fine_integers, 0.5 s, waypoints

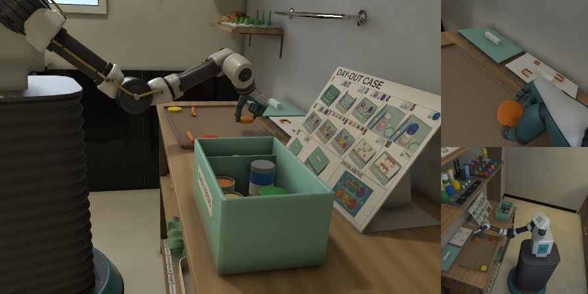R 678 -224 839, -2 34 -94, 100 7 0, 34, tips 16 13 124, 15 78 125, 6 45 63, -10 42 56, -22 42 51. Base. Camera -31 -1283 1186, 47 81 -34, 87 -49 4
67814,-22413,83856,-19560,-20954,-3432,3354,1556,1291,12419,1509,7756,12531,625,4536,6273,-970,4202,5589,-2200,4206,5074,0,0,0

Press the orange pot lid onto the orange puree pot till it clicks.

56934,-37224,93553,-14038,-24565,-2438,1816,1650,3147,12132,1689,5955,12226,627,4544,6274,-980,4219,5580,-2135,4127,5132,-1,-1,4
